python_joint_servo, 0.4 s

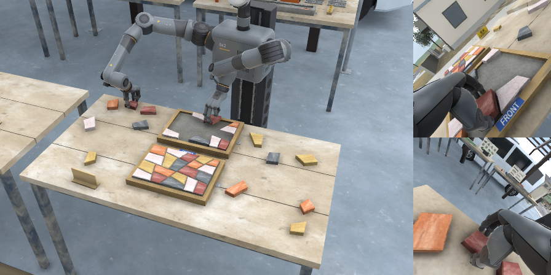R joints 81 86 -110 82 -74 95 -6, 410 -460 -3, 1 1 -100, -98 -18 -1, 52, tips 17 12 124, 27 82 125, 6 80 125, -13 40 66. L joints 112 40 -104 134 -122 71 -58, 351 1 35, 0 0 -100, -100 7 0, 51, tips 17 -12 124, 27 -79 125, 6 -79 125, -14 -43 56. Torso joints 608. Base. Camera 1748 786 1190, -67 -39 -63, -50 86 0
right.servo_j([1.406, 1.507, -1.915, 1.428, -1.286, 1.661, -0.107])
right.gripper.move(0.052)
right.move_thumb(0.017, 0.012, 0.124)
right.move_index(0.027, 0.082, 0.125)
right.move_middle(0.006, 0.080, 0.125)
right.move_ring(-0.013, 0.040, 0.066)
left.servo_j([1.963, 0.704, -1.819, 2.331, -2.124, 1.246, -1.016])
left.gripper.move(0.051)
left.move_thumb(0.017, -0.012, 0.124)
left.move_index(0.027, -0.079, 0.125)
left.move_middle(0.006, -0.079, 0.125)
left.move_ring(-0.014, -0.043, 0.056)
torso.move(0.608)
base.move(0.000, 0.000, 0.000)

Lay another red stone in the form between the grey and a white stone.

right.servo_j([1.402, 1.504, -1.916, 1.427, -1.285, 1.655, -0.107])
right.gripper.move(0.040)
right.move_thumb(0.017, 0.018, 0.124)
right.move_index(0.025, 0.073, 0.125)
right.move_middle(0.006, 0.077, 0.124)
left.servo_j([1.931, 0.655, -1.833, 2.311, -2.165, 1.259, -0.980])
left.gripper.move(0.036)
left.move_thumb(0.018, -0.029, 0.122)
left.move_index(0.026, -0.071, 0.124)
left.move_middle(0.006, -0.070, 0.123)
left.move_ring(-0.013, -0.043, 0.056)
